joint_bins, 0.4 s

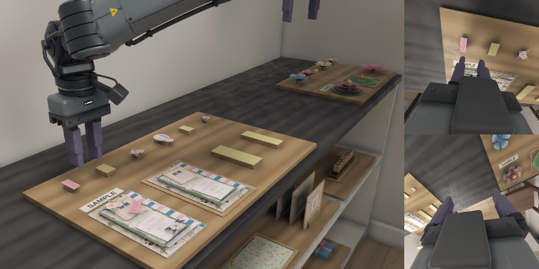R joints 4 0 -7 98 0 -101 7, 451 -196 1066, 0 0 -100, 0 -100 0, 94. L joints -9 10 42 71 -38 -67 13, 263 526 887, 0 0 -100, 32 -95 0, 31. Torso joints 727. Base. Camera -410 716 1224, 76 -51 -40, -55 -84 1

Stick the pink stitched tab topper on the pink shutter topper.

128 128 128 128 128 128 128 255 142 143 127 98 134 137 121 84 128 128 128 128
